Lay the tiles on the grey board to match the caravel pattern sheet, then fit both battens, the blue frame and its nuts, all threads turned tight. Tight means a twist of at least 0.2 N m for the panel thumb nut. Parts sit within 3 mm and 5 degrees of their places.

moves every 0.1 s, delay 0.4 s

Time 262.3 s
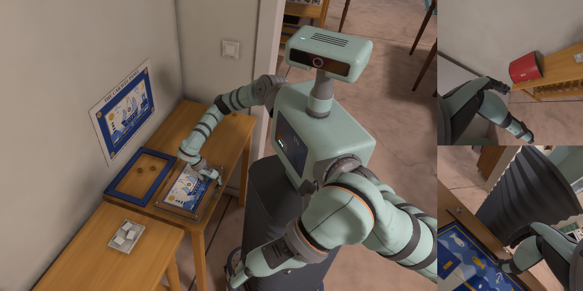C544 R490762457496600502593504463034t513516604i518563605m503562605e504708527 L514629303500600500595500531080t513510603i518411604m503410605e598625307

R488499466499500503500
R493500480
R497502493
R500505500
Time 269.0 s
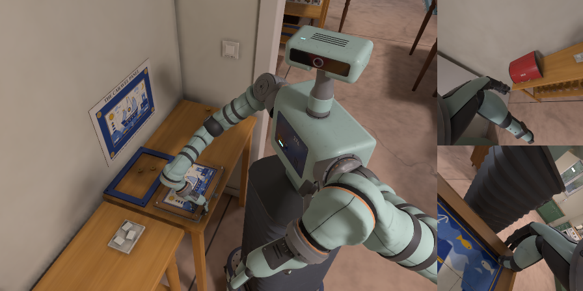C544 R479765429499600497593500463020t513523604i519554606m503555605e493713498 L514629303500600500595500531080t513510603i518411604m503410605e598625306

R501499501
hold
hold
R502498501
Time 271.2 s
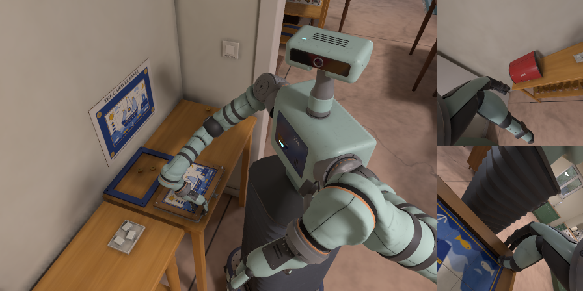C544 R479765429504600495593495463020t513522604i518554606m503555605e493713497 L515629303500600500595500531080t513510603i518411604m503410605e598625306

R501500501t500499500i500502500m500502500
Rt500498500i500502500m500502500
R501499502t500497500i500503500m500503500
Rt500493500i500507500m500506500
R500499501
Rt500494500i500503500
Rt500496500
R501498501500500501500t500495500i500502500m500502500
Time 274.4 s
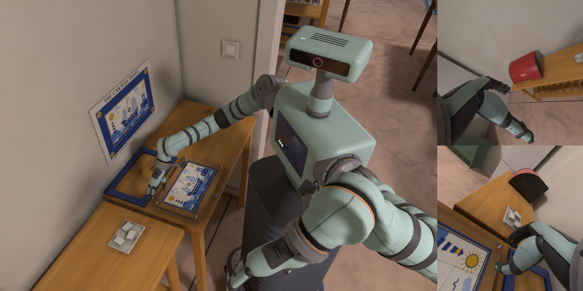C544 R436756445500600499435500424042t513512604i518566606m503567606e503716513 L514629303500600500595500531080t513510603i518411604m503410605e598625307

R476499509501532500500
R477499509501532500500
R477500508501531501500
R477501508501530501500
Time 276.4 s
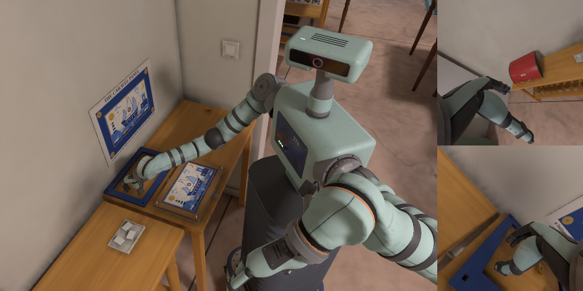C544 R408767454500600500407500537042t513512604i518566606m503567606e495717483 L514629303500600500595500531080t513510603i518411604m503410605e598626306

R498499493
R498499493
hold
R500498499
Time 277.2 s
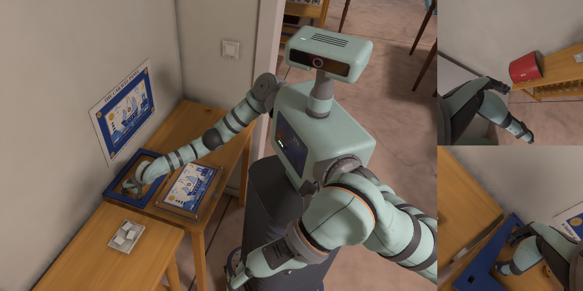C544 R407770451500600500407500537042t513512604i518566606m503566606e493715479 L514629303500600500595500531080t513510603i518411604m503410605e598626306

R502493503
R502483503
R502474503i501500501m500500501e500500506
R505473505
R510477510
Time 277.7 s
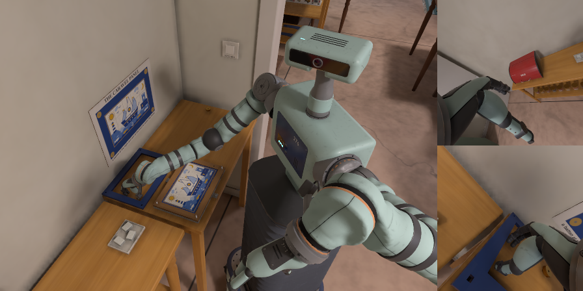C544 R407770451500600500407500537042t513512604i517566605m503566605e493715480 L514629303500600500595500531080t513510603i518411604m503410605e598626306

R522484520
R534492529
R542498536
R543501537e539520531
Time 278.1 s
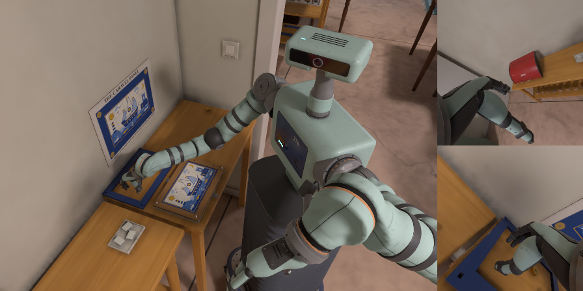C544 R409759453500600500407500537042t513512604i518567606m503566606e495716482 L514629303500600500595500531080t513510603i518411604m503410605e598625306

R533504528
R519507517
R509510508
R503511503
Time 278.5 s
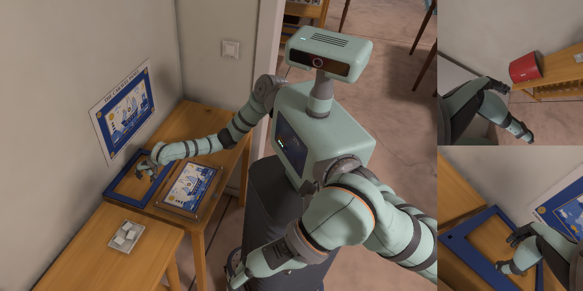C544 R421756463499600500407499537041t513512604i518566606m503566606e508725492 L514629303500600500595500531080t513510603i518411604m503410605e598626306

R501507501
hold
hold
hold
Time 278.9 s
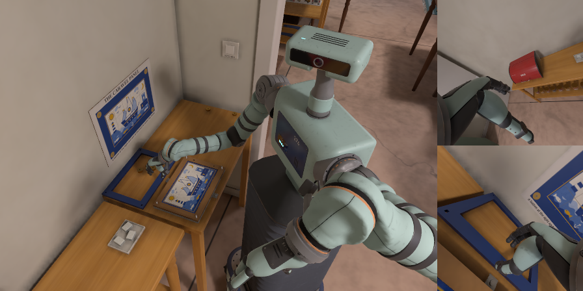C544 R431760472499600500407500537041t513512604i518566606m503566606e517729499 L514629303500600500595500531080t513510603i518411604m503410605e598625307

R500505501
R500512501
R500515502
R501514501
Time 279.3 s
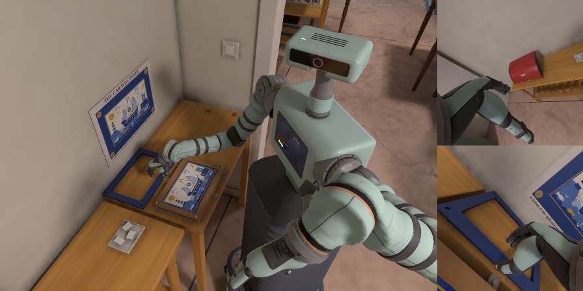C544 R431761472500600500407500537041t513512604i518566606m503566606e518729500 L514629303500600500595500531080t513510603i518411604m503410605e598626307

R501511501
R501507501
R501503501
hold
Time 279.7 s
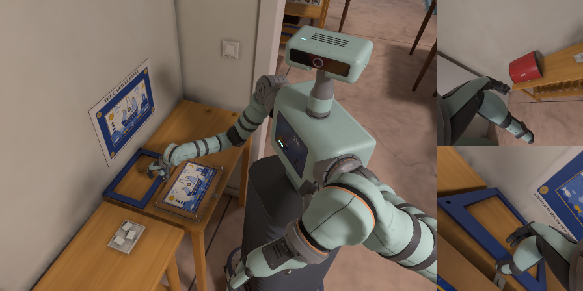C544 R431767472500600500407500537041t513512604i518566606m503566606e518729500 L514629303500600500595500531080t513510603i518411604m503410605e598625307

hold
Rt500505500i500495500m500495500
hold
Ri500494500m500494500
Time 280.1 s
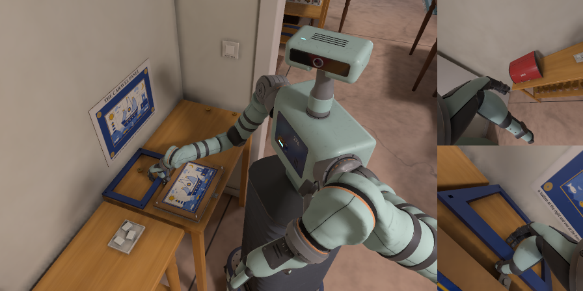C544 R431770472500600500407500537041t513512604i518566606m503566605e518729500 L514629303500600500595500531080t513510603i518411604m503410605e598626307

Rt500504500i500494500m500495500
Ri500493500m500494500
Rt500504500i500493500m500494500
Rt500504500i500493499m500499499
Rt500499500i500492499
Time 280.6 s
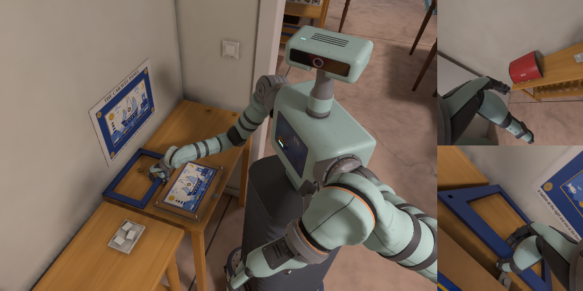C544 R431770472500600500407500537033t513517604i518563606m503562605e518729500 L514629303500600500595500531080t513510603i518411604m503410605e598625307

Rt500504499i499495499m500497499
Rt501512497i499491497m500494499
Rt502520495i499487496m500493499
Rt502520495m500493498
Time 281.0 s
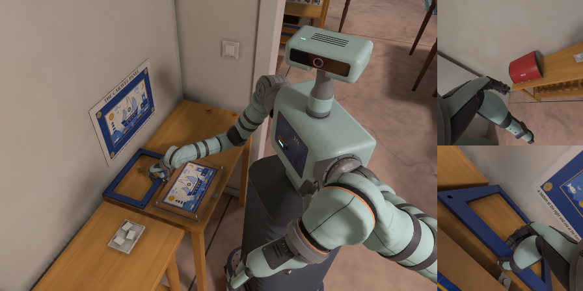C544 R431770472499600500407499537026t513519605i518557606m503558605e518729500 L514629303500600500595500531080t513510603i518411604m503410605e598625307

R501494501
R501484501501500502500i499487496
R502473500501500504500e501500502
R504467500501500504500m501493497e502500501
R510469498501500503500e506502498
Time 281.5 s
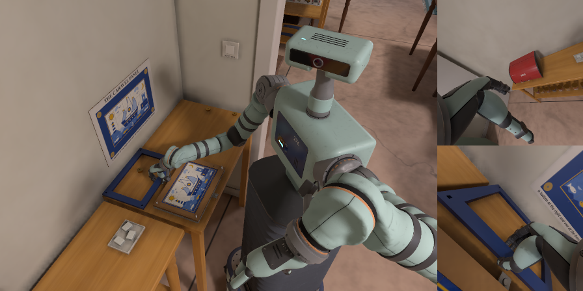C544 R431770472500600500407500537023t513520604i518555606m503556605e518729500 L514629303500600500595500531080t513510603i518411604m503410605e598625307

R518478496501500503500
R528489493
R537495490
R542498489501500500500
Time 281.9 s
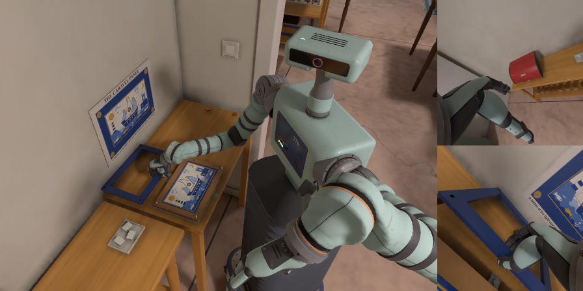C544 R432760472496600501407495537023t513520604i517556606m503556605e519729501 L514629303500600500595500531080t513510603i518411604m503410605e598625307

R544499489e532507498
R544500489e527503507
R544500489e527502507
R544499489e526501506
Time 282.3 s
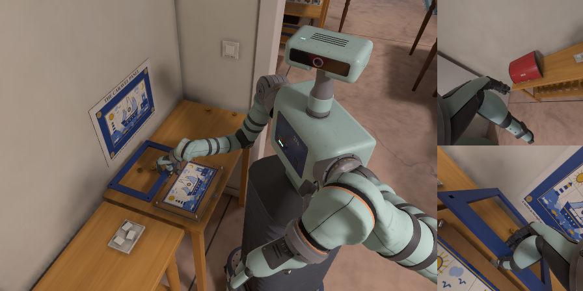C544 R443754468493600502407493537023t513520604i517555606m503556605e528732499 L514629303500600500595500531080t513510603i518411604m503410605e598625306

R544499488e525500507
R544500489t500519494e528499503
R544500489e531499500
R537500491
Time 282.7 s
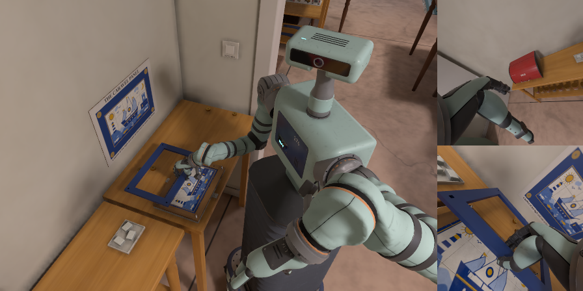C544 R462754463493600503407492537023t513520604i517556606m503556605e542734500 L514629303500600500595500531080t513510603i518411604m503410605e598625307

R525502494
R514504497
R506506499
R502505500
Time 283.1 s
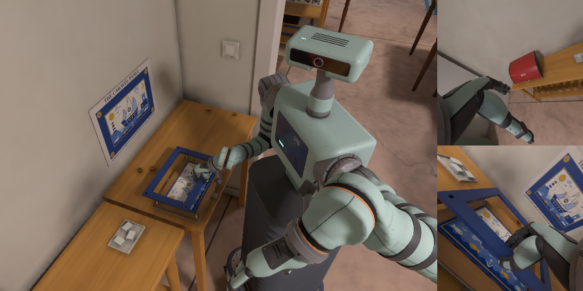C544 R481754458493600503407492537023t512521604i517556606m503556605e554734502 L514629303500600500595500531080t513510603i518411604m503410605e598625307

R500502501
Rt502518495m500491497
hold
hold
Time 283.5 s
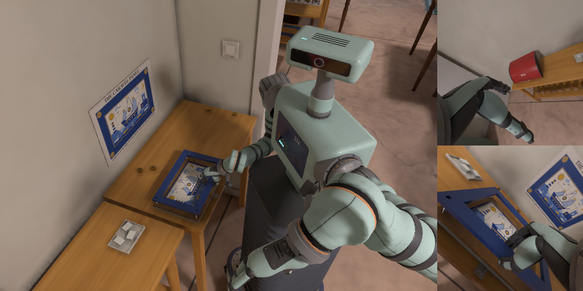C544 R489756456493600503407493537023t512521604i517556606m503556605e559733502 L515629303500600500595500531080t513510603i518411604m503410605e598625307

R500500500500501502500
R500502499501502504500
R500503500
R500503501501501502500
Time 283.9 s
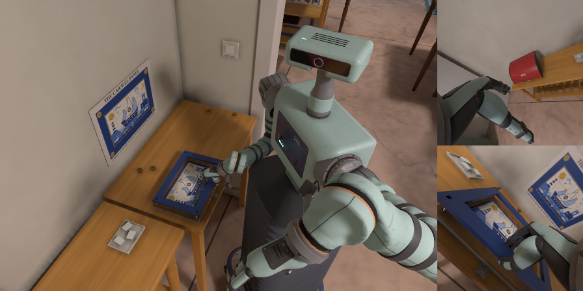C544 R488757456493600503407493537023t512521604i517556606m503556606e559733502 L514629303500600500595500531080t513510603i518411604m503410605e598625307

R501502501501500502500
R501501501
R500502501500500501500
R500502501
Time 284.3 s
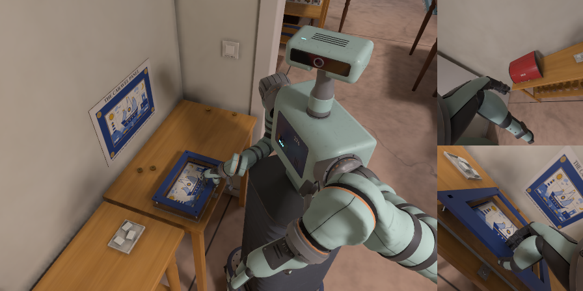C544 R488759455490599504408489539023t512521604i517556606m503556606e559733502 L515629303500600500595500531080t513510603i518411604m503410605e598625307

R500502501500500501500
R500501501
R500500501500500501500
hold
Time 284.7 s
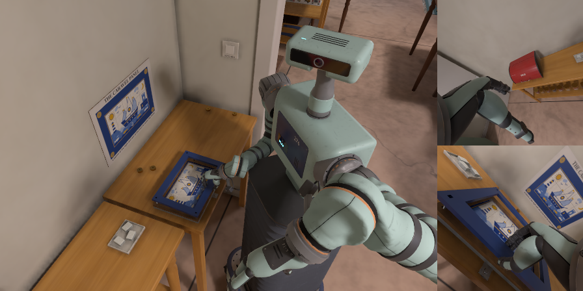C544 R488760455489599505409487539023t512521604i517556606m503556606e559733503 L515629303500600500595500531080t513510603i518411604m503410605e598625307

hold
R500498501
R500497501
R500498502
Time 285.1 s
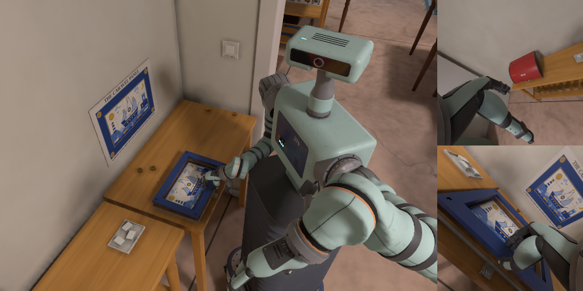C544 R488761455488599505409487539023t512521604i517556606m503556606e559733504 L515629303500600500595500531080t513510603i518411604m503410605e598625307

R500500502500499501500
hold
R500499501500500500500
hold
hold
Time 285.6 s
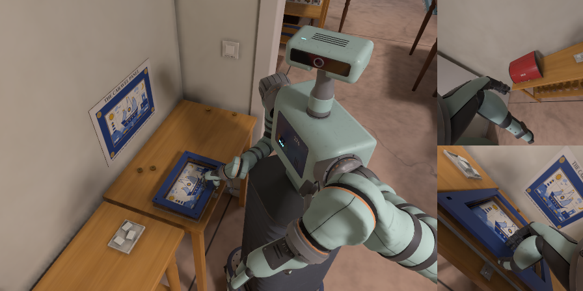C544 R488761455488599505409487539023t512521604i517556606m503556606e559733504 L515629303500600500595500531080t513510603i518411604m503410605e598625307

R500499500500500500500
R500499500501499499500
R500499501501499498500
R500500502500500498500
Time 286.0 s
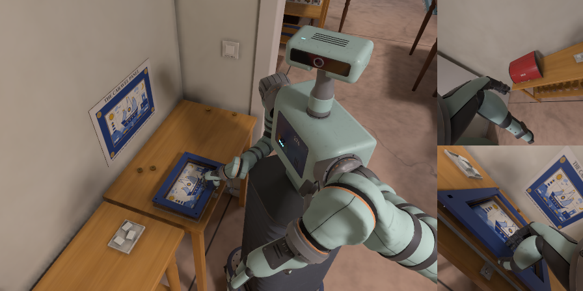C544 R488762455488599505408487538023t512521604i517556606m503556606e559733504 L515629303500600500595500531080t513510603i518411604m503410605e598625307

R500500501499500499500
R500501501499500499500e497500502
R500502501e496500503
R500503501500500499500t503518495i500487496m500491496
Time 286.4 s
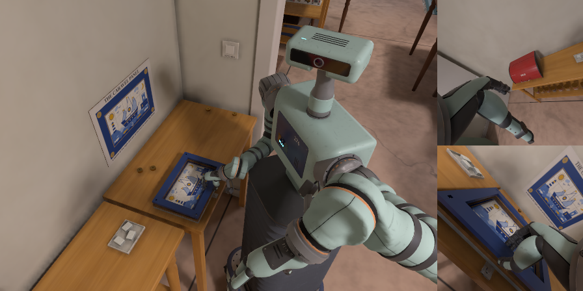C544 R488762455490599506408488537023t512521604i517556606m503556606e559733504 L515629303500600500595500531080t513510603i518411604m503410605e598625307

R500503502499500498500
R500502502498500497500
R500501501
hold
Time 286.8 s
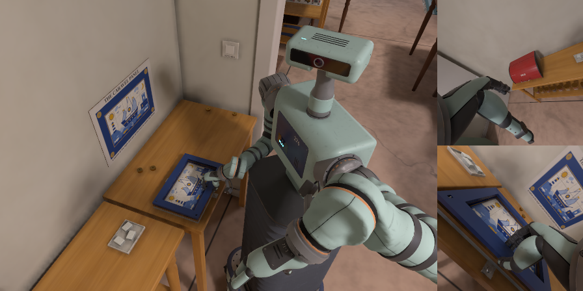C544 R488763455492600505408491537023t512521604i517556606m503556606e558733504 L515629303500600500595500531080t513510603i518411604m503410605e598625307

hold
R500499501t501514497i500490497m501493497
Rt500505499i500497499m500498499
Rt500499500i500501500m500501500
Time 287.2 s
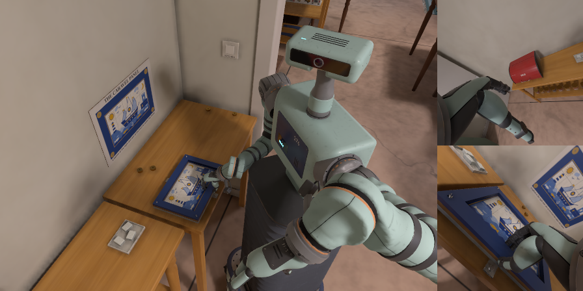C544 R488765455495600503407494537023t513520604i517555606m502556605e558733504 L514629303500600500595500531080t513510603i518411604m503410605e598625307

Rt500499500i500501500m500501500
Rt500499500i500502500m500502500
Rt500498500i500502500m500502500
Rt500495500i500507500m500506500
Rt500494500i500507500m500506500
Rt500497500m501505500
hold
R500497501
R500489502499500498500
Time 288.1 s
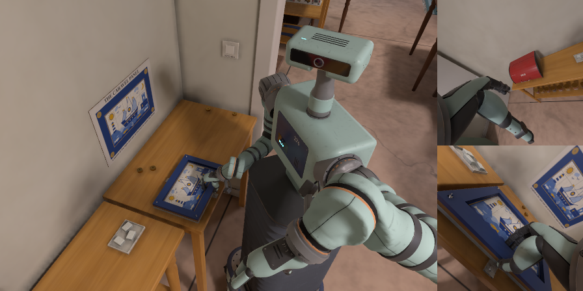C544 R488765455495600503407494537034t512515604i518562606m502561605e558733504 L515629303500600500595500531080t513510603i518411604m503410605e598625307

R499482502498499496500e497501496
R495482503498496497500e491500502
R488486507499491498500i500499499e486499511
R475492514499480498500e470492534
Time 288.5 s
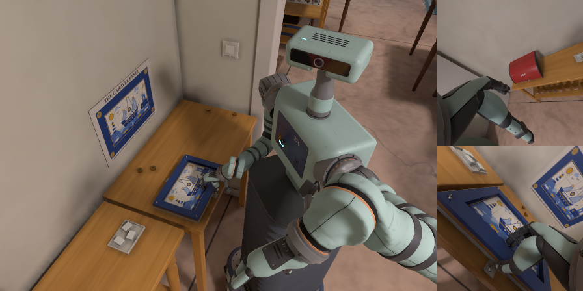C544 R488764455495600503407495537039t512513604i518565606m503565605e558733504 L515629303500600500595500531080t513510603i518411604m503410605e598625307

R463496521500470499500e453479558
R456497525500465500500
R454498526499463500500
R454498526499462499500
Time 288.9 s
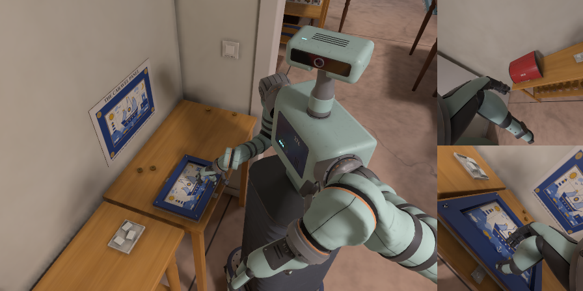C544 R484757457500600500404500527039t512513604i518564605m503565605e554733505 L515629303500600500595500531080t513510603i518411604m503410605e598625307

R454498526499462499500
R454498525499462500500
R454497526498463500500
R453497528499464500500e461463500
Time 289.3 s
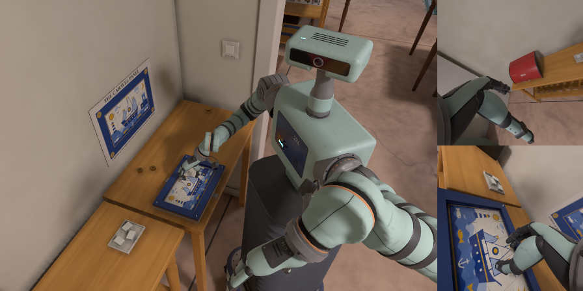C544 R466757467500600501403501474039t512513604i518564605m503565605e533719531 L514629304500600500595500531080t513510603i518411604m503410605e598625307

R451497529499464501500e466487485
R452498527499464500500e467503472
R457499523499466500500
R471501514499474501500
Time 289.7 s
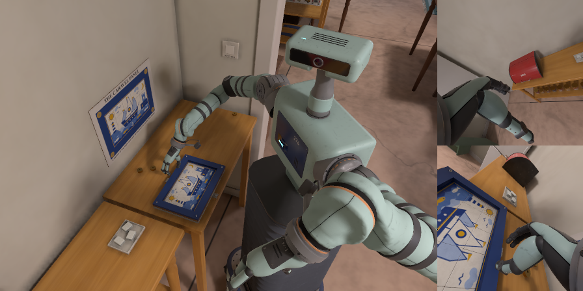C544 R446757478501600502433502426039t512513604i518564605m503565605e513695544 L514629303500600500595500531080t513510603i518411604m503410605e598625306

R485503508499485501500
R494505504500493500500
R500507501
R501505500
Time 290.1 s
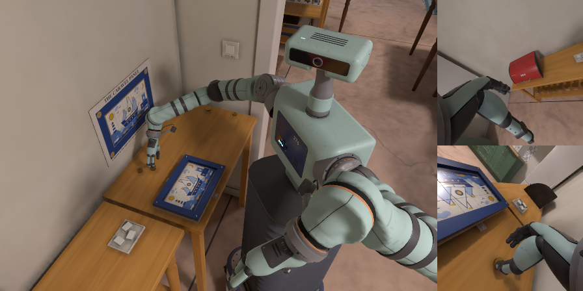C544 R426757489501600500478500402039t512513604i518564605m503565605e497694533 L514629304500600500595500531080t513510603i518411604m503410605e598625307

hold
R501499501
hold
R501499500
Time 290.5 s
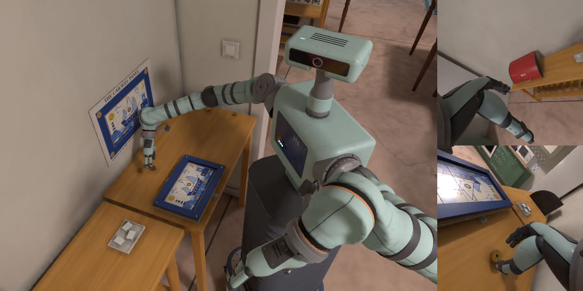C544 R423760490501600499488499401039t512513604i518564605m503565605e491695525 L514629303500600500595500531080t513510603i518411604m503410605e598626306

R501505500501500501500
R501511499
R500513499
R500513500
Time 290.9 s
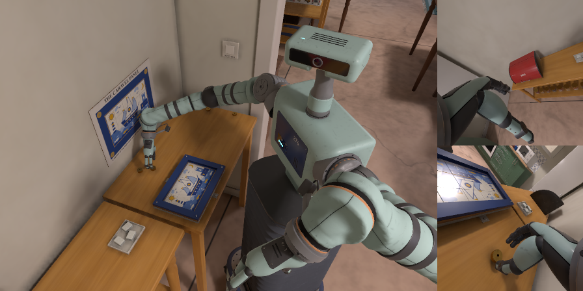C544 R423761491501600500488500401039t512513604i518564605m503565605e491696525 L514629303500600500595500531080t513510603i518411604m503410605e598625306

R501511500
R501508500
R501503501
hold
